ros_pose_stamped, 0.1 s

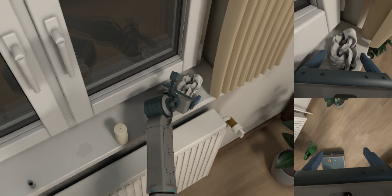R 725 -239 29, 0 0 -100, 0 -100 0, 110. L 859 455 21, 76 -27 -59, -33 -94 1, 96. Camera 229 412 916, 53 15 -83, 25 -97 -2
right_pose: {position: {x: 0.7253, y: -0.2393, z: 0.0286}, orientation: {x: 1.000, y: 0.000, z: 0.000, w: 0.001}}
right_gripper: {position: 0.1100}
left_pose: {position: {x: 0.8588, y: 0.4546, z: 0.0210}, orientation: {x: 0.879, y: -0.146, z: 0.447, w: 0.079}}
left_gripper: {position: 0.0958}

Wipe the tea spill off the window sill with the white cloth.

right_pose: {position: {x: 0.7253, y: -0.2395, z: 0.0285}, orientation: {x: 1.000, y: 0.000, z: 0.001, w: 0.001}}
